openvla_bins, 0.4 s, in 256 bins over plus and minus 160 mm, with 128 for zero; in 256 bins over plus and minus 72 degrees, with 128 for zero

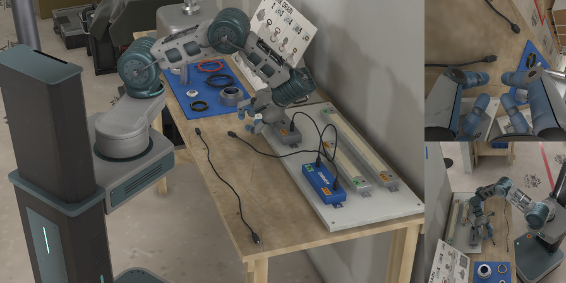R 115 -68 2029, -47 34 81, 15 -88 45, 33, tips 0 -26 158, 26 0 158, 0 26 157, -26 0 157. Base. Camera 1092, -2 -85 -53

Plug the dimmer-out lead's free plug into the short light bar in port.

109 131 135 132 126 131 53 128 128 128 128 128 128 128 128 128 128 128 128 128 128 128
